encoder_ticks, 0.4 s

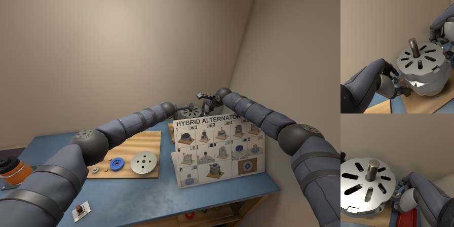R joints 77 33 -78 54 67 -51 32, 755 -275 120, 0 13 -99, 100 -9 -1, 20, tips 15 22 124, 15 71 125, 6 43 74, -10 41 66, -22 39 59. L joints 79 -4 -91 46 44 -45 69, 738 -105 120, 18 -22 -96, -98 5 -20, 21, tips 15 -22 125, 15 -71 125, 6 -45 73, -10 -40 66, -22 -39 60. Torso joints 752. Base. Camera 137 -9 618, 79 -8 -60, -10 -99 0
2925,2427,1156,2657,2813,1462,2408,20,15,22,124,15,71,125,6,43,74,-10,41,66,-22,39,59,2942,2003,1018,2571,2545,1538,2833,21,15,-22,125,15,-71,125,6,-45,73,-10,-40,66,-22,-39,60,752,0,0,2048

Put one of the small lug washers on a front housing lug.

2970,2437,1166,2679,2825,1408,2407,20,15,22,124,15,71,125,6,43,75,-10,41,66,-21,39,59,2997,2019,1017,2611,2594,1497,2825,21,15,-22,124,15,-71,126,6,-44,74,-10,-40,66,-21,-39,60,752,0,0,2048
